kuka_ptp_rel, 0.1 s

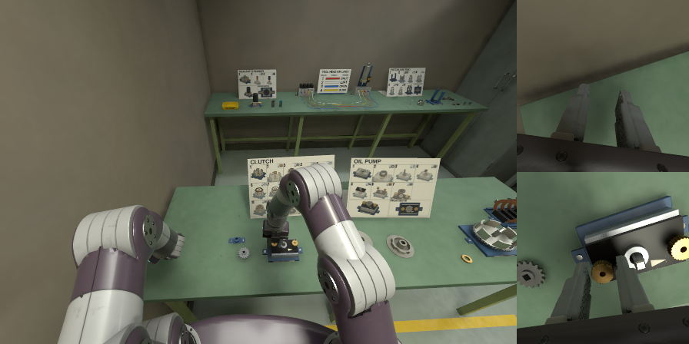R joints -21 42 12 102 0 24 -156, 431 -48 928, -1 -1 -100, -5 -100 1, 31. L joints 17 -14 80 95 -113 35 -25, 360 405 988, 30 65 -70, 91 -42 0, 32. Torso joints 781. Base. Camera 26 4 1665, 75 3 -66, 3 -100 0

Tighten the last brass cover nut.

R: PTP_REL {A1 -0.06, A2 -0.31, A3 0.34, A4 0.15, A5 -0.01, A6 -0.58, A7 11.31}
R: GRIP(14.5)
